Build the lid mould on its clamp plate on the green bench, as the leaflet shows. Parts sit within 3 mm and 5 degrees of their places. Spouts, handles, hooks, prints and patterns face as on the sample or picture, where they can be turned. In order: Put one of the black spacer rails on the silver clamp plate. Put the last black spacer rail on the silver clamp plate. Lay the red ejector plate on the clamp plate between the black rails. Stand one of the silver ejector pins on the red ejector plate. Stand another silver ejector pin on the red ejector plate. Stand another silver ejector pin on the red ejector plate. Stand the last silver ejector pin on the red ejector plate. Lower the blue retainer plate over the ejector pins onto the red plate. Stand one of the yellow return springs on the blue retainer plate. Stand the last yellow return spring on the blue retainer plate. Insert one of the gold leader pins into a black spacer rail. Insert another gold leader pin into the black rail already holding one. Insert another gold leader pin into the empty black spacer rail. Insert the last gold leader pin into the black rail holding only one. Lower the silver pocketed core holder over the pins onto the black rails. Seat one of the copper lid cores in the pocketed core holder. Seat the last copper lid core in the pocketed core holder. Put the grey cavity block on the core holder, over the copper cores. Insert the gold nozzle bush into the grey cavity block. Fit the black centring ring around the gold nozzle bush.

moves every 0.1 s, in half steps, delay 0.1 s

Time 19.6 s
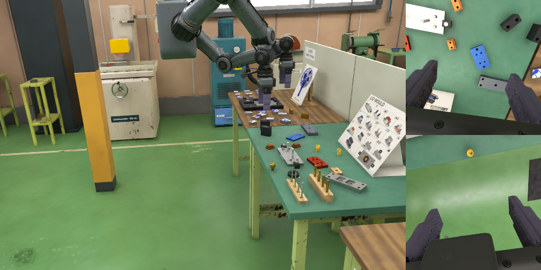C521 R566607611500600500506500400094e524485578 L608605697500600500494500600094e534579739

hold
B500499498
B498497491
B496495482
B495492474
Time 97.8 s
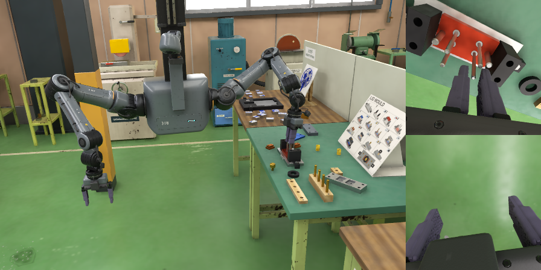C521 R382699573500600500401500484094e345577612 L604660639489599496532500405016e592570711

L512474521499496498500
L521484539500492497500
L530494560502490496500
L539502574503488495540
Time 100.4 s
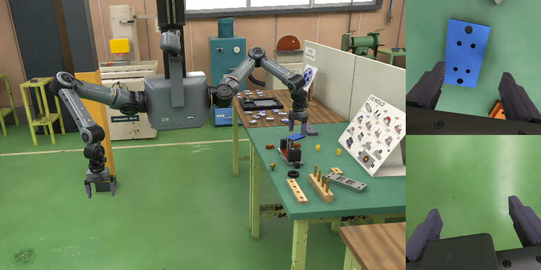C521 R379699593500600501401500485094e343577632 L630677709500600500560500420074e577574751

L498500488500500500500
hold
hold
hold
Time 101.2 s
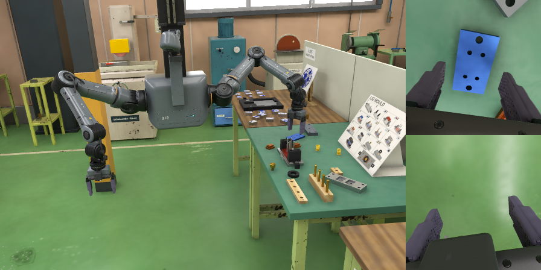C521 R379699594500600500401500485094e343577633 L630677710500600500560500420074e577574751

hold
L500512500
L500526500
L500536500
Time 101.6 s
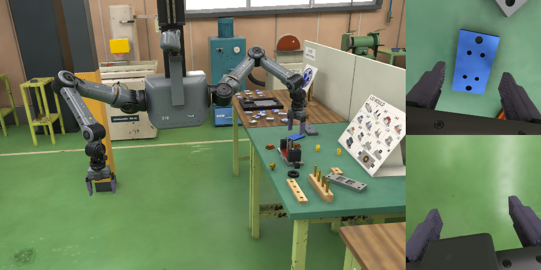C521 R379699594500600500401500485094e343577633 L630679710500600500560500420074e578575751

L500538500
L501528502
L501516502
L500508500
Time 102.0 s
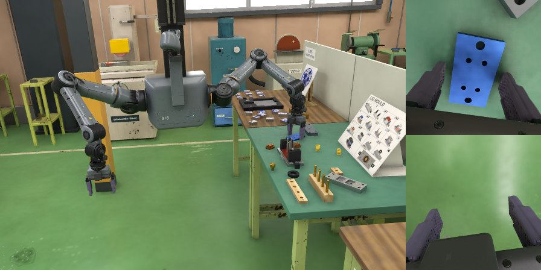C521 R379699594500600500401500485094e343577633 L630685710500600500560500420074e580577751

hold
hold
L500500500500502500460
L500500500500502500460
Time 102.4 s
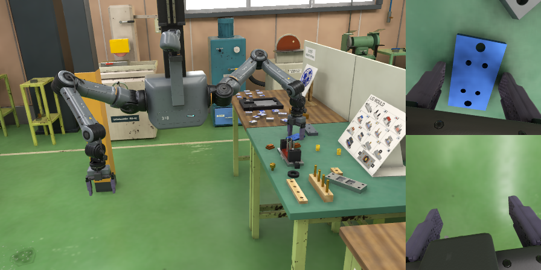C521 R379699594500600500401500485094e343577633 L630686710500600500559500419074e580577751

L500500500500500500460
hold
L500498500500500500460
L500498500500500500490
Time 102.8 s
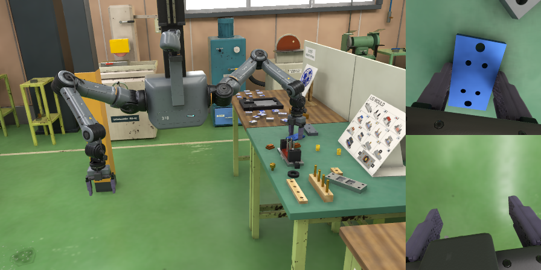C521 R379699594500600500401500485094e343577633 L630686710500600500559500419055e580577751

L500498500500500500490
L500492500500500500490
L500482500
L498472491500496500500
L494466479500490500500
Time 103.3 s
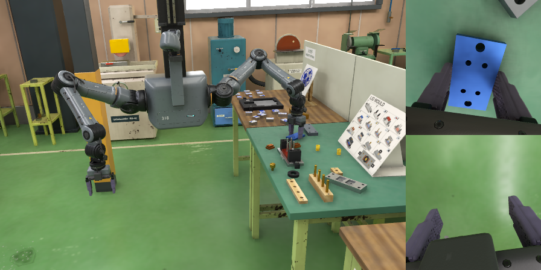C521 R379699594500600500401500485094e343577633 L630683710500600500559500420055e579576751

L486458460500482500500
L480454442500476500500
L474452429501468502500
L471450418501464502500
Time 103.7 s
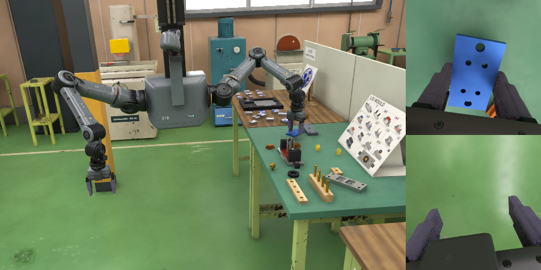C521 R379699594500600500401500485094e343577633 L626674700500600500571500430055e580574749

L470450414500464500500
L470452414498464501500
L471456416498462501500e524488460
L471460416500462500500e517470448
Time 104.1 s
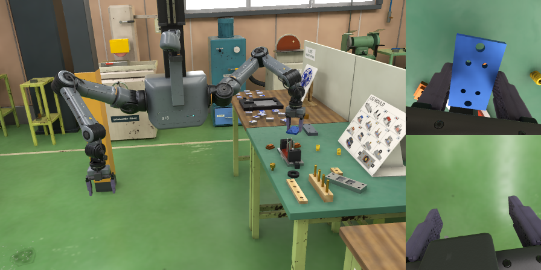C521 R379699594500600500401500485094e343577633 L619662679500600500590500455055e585572742

L470468414500462500500e518470442
L470476414498462501500e520476441
L470486414498462501500e523484439
L471494418500464500500e522486434
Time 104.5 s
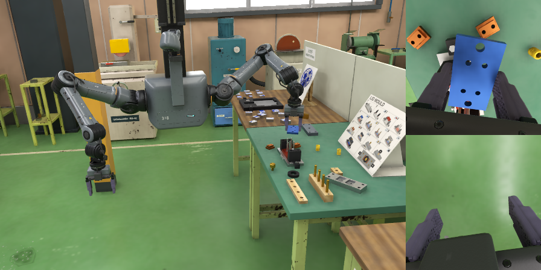C521 R379699594500600500401500485094e343577633 L612657660500600500599500483055e589567728

L473502424500466500500e519488437
L476506435498472501500e519500447
L484510454498480501500e517510463
L492510473500488500500
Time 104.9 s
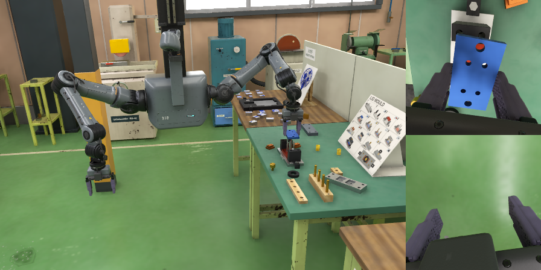C521 R379699594500600500401500485094e343577633 L607658647500600500600500502055e594567716

L497504490500494500500
hold
hold
L500500500
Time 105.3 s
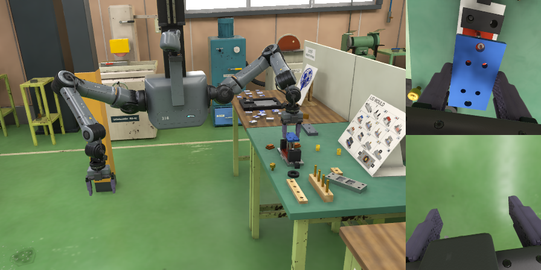C521 R379699594500600500401500485094e343577633 L606659645500600500600500506055e594567715

hold
L500504500
L500510500
L500512500
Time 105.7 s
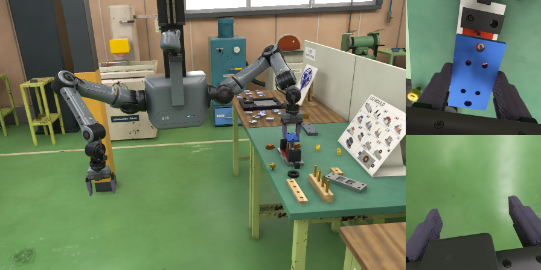C521 R379699594500600500401500485094e343577633 L606660644500600500600500506055e595568715

L502510499
hold
L500500500
L500500500499500498500
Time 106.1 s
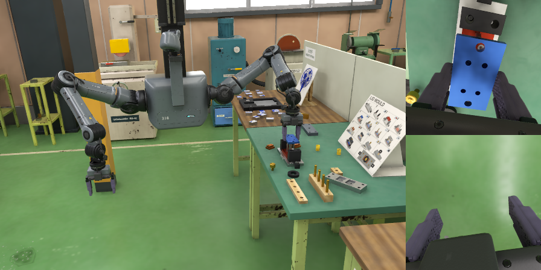C521 R379699594500600500401500485094e343577633 L606662644500600500600500506055e595569714

hold
hold
L500498500
hold
hold
L502498499
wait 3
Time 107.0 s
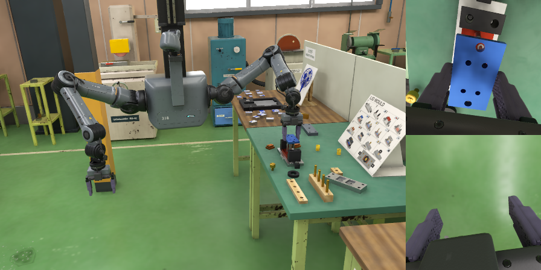C521 R379699594500600500401500485094e343577633 L607661644500600500600500506055e595569714

L500508500
L500518500
L500524500
L500524500
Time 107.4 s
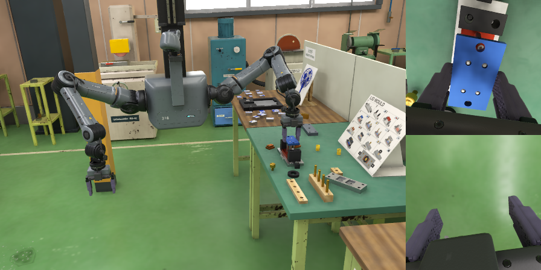C521 R379699594500600500401500485094e343577633 L607665644500600500600500506055e597570714

L500518500
L500512500
L500512500
L500512500
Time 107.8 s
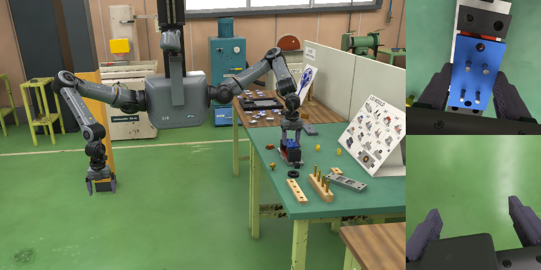C521 R379699594500600500401500485094e343577633 L607668644500600500600500506055e598572713

L500512500
L500516500
L500524500
L500528500
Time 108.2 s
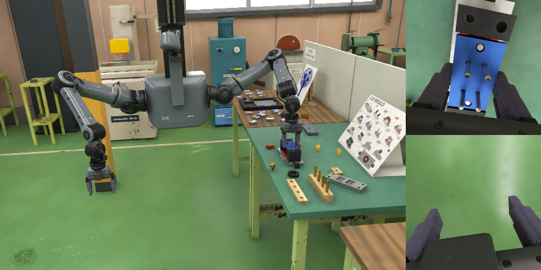C521 R379699594500600500401500485094e343577633 L606672644500600500600500506055e599574713

L500528500
L500524500
L500516500
L502510499
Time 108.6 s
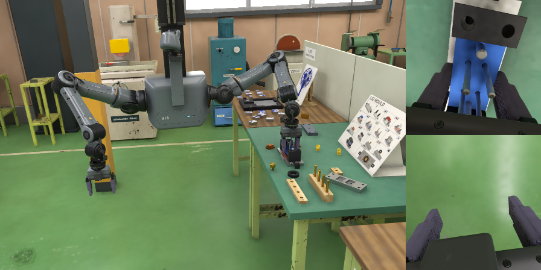C521 R379699594500600500401500485094e343577633 L606678644500600500600500506055e601577711

hold
L500500500
hold
hold
L500500500500500500511
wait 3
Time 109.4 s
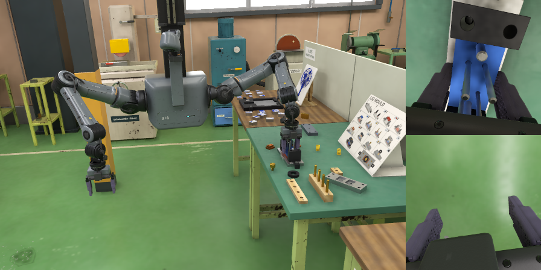C521 R379699594500600500401500485094e343577633 L606679644500600500600500506056e601577711

hold
hold
L500490500
L500474500
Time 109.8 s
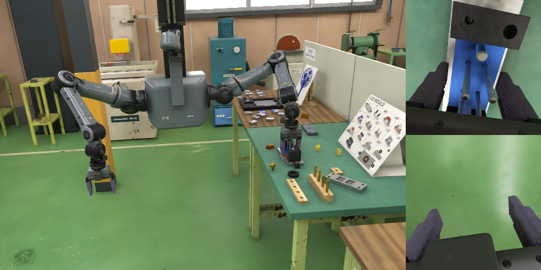C521 R379699594500600500401500485094e343577633 L606678644500600500600500506066e601577711

L500456500
L500442500
L504436502e477464510
L511434504
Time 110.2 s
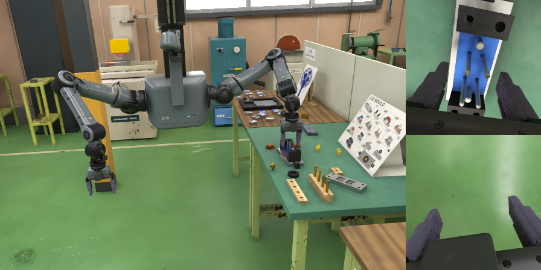C521 R379699594500600500401500485094e343577633 L607666644500600500600500506066e597571714

L522444511
L537458517
L551478526500500500472
L567498533
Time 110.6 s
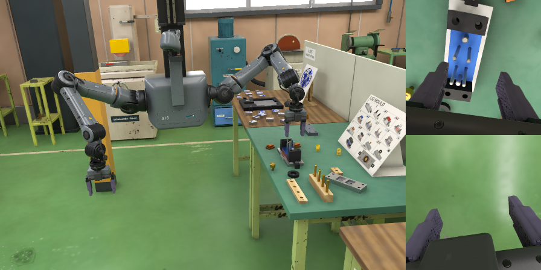C521 R379699594500600500401500485094e343577633 L616657649500600499600500506066e593566717

L580516539
L588528543
L588536543
L584540541
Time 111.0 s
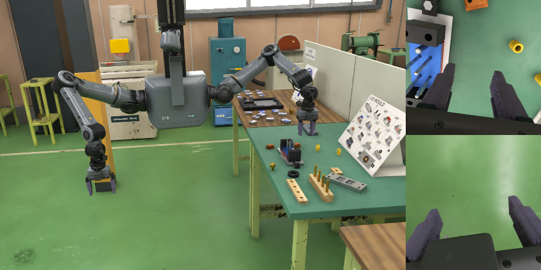C521 R379699594500600500401500485094e343577633 L633662657500600499600500506038e595568718

L571542535
L558542528
L542536520
L527528512
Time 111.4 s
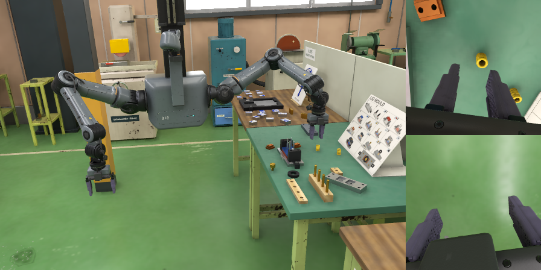C521 R379699594500600500401500485094e343577633 L647671664500600500600500506038e598573715

L513518507
L504508502
hold
hold
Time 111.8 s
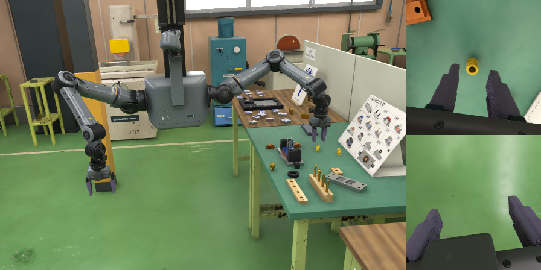C521 R379699594500600500401500485094e343577633 L648673664500600500600500506038e599575715

L500512500
L500524500e505506493
L499534498
L499538498
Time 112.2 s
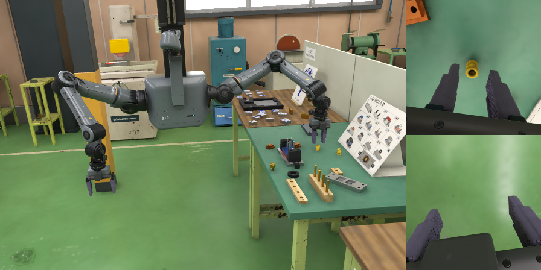C521 R379699594500600500401500485094e343577633 L648679664500600500600500506038e600576714

L499530498
L500516500
hold
hold
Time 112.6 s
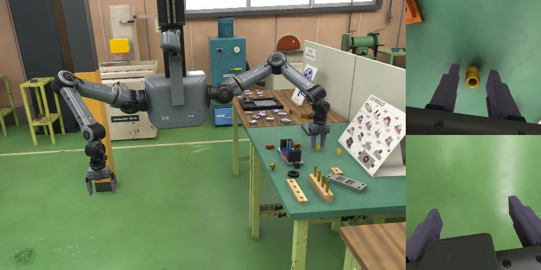C521 R379699594500600500401500485094e343577633 L648682664500600500600500506038e601578714

L500500500500500500462
hold
hold
hold
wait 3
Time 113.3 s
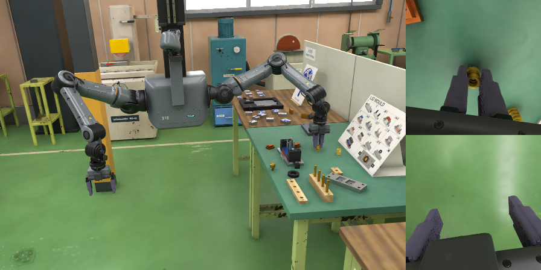C521 R379699594500600500401500485094e343577633 L648682664500600500600500506018e601578714

hold
L500496500
L499480498
L496460495
L486440488
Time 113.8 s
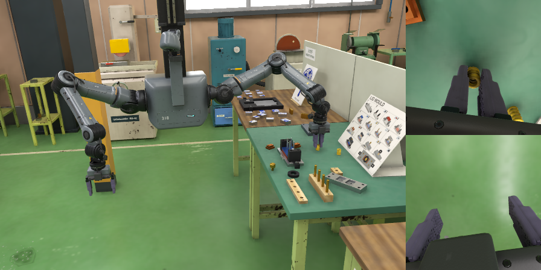C521 R379699594500600500401500485094e343577633 L647679664500600500600500506018e600576714

L471426480
L457424468
L444430458501500502500
L428450448
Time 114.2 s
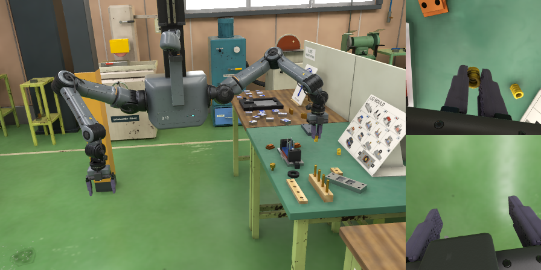C521 R379699594500600500401500485094e343577633 L640663658501600500600499507018e595569715

L416468439e493484488
L412476437e495488481
L415476438
L424478443e496486473
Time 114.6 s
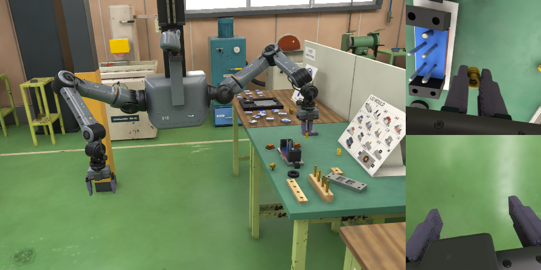C521 R379699594500600500401500485094e343577633 L622656645501600500600499506018e594566711

L437484453e486472470
L451500465e492482473
L464518475e505502481
L480532485e513514487
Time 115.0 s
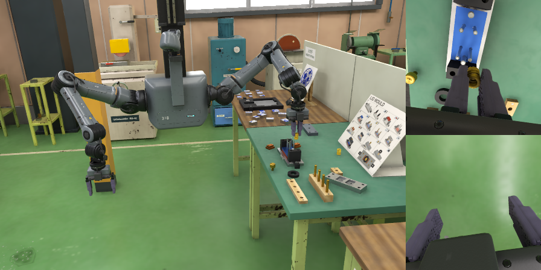C521 R379699594500600500401500485094e343577633 L609654636500600500600500507018e593563706

L492536493
L499524498
hold
hold
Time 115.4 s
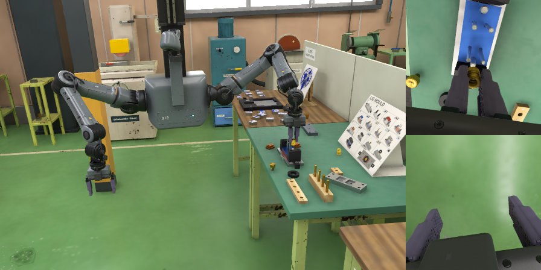C521 R379699594500600500401500485094e343577633 L607660634500600500600500507018e595565704

hold
L500512500
L500522500
L500520500
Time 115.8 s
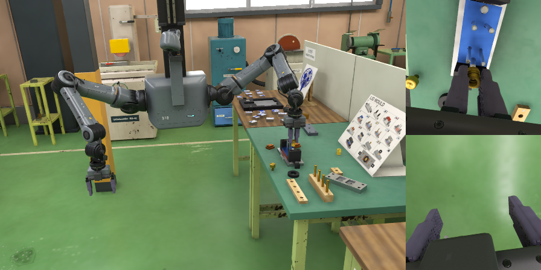C521 R379699594500600500401500485094e343577633 L607663634500600500600500507018e596567704

L500514500
L500512500
L500512500
L500514500
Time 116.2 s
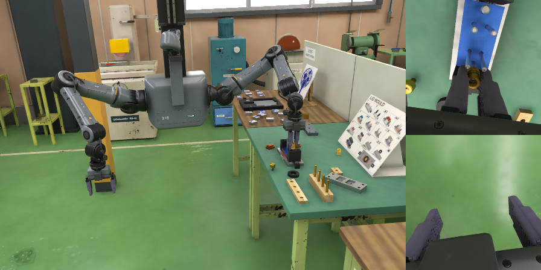C521 R379699594500600500401500485094e343577633 L607666634500600500600500507018e597568703

L500518500
L500524500
L500526500
L500522500
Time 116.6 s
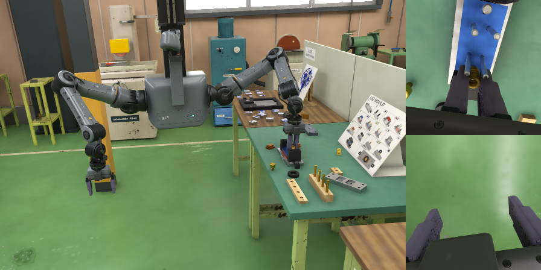C521 R379699594500600500401500485094e343577633 L607671634500600500600500507018e599571702

L500514500
L500506500
hold
hold
L500502500500500500512
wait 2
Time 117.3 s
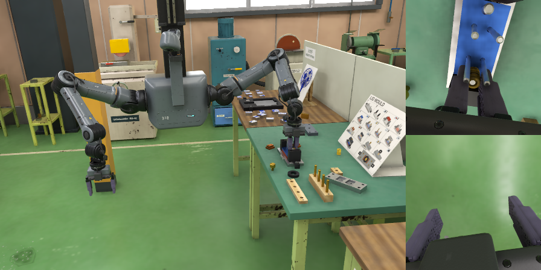C521 R379699594500600500401500485094e343577633 L607672634500600500600500507018e599572702

hold
hold
L500500500
L500494500
L500484500
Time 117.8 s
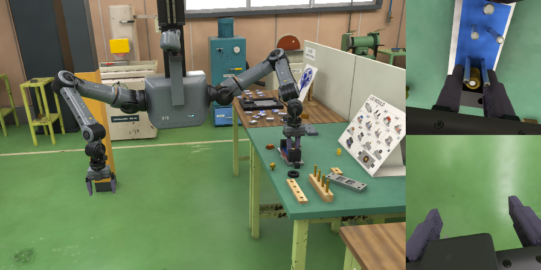C521 R379699594500600500401500485094e343577633 L607672634500600500600500507030e599572702

L500470500
L500462500
L500458500
L500458500
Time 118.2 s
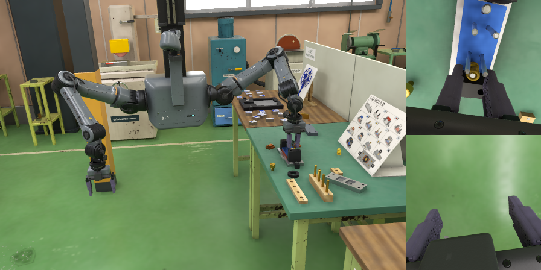C521 R379699594500600500401500485094e343577633 L607666634500600500600500506030e597568704

L506462501e482476504
L515472503
L533482507
L556492512
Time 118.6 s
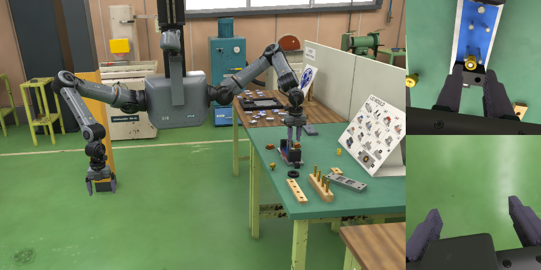C521 R379699594500600500401500485094e343577633 L609658635500600500600500506030e594564705

L575500517500500500508
L586508518
L593516521
L595524519
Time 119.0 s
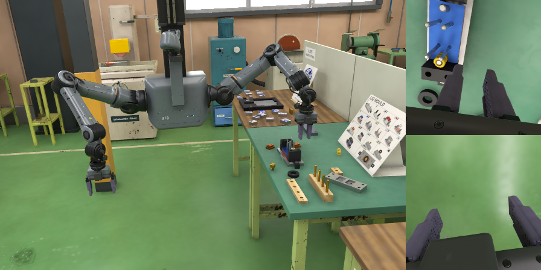C521 R379699594500600500401500485094e343577633 L629659639500600500600500507030e596566703

L595528519
L595530519e514520466
L595530519
L595530519
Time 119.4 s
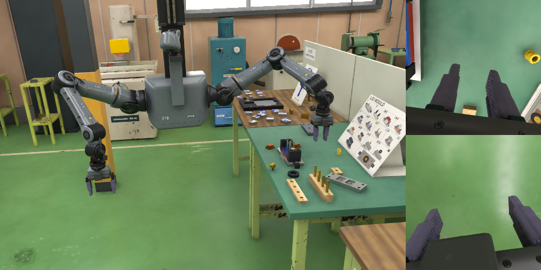C521 R379699594500600500401500485094e343577633 L647665643499600500600501506038e599571696

L589530519
L579528516
L561522513
L540518509
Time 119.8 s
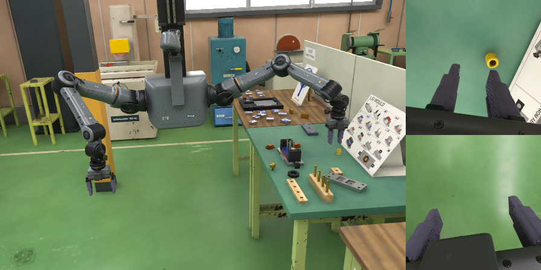C521 R379699594500600500401500485094e343577633 L667671647499600500600501507038e603580686

L521512504
L508506501
hold
hold
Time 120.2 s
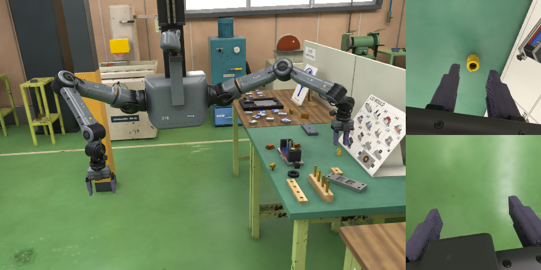C521 R379699594500600500401500485094e343577633 L670673648500600500600500507038e603582684

hold
hold
hold
L499500498
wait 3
L500512500
